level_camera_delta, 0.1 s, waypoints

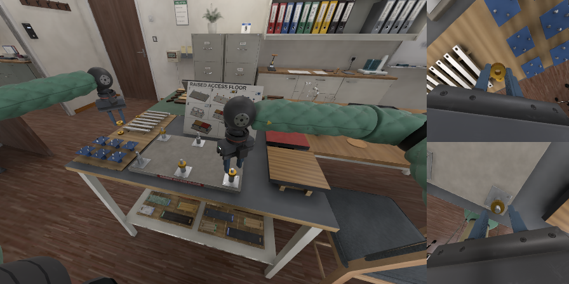R 71 375 354, 0 100 0, 89 0 45, 42. L -480 355 645, 0 100 0, -87 0 -50, 30. Base. Camera 454, 0 60 80, 100 0 0

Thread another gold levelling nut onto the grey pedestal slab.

R499504500500486500500 L577498492500477500491 B500500500
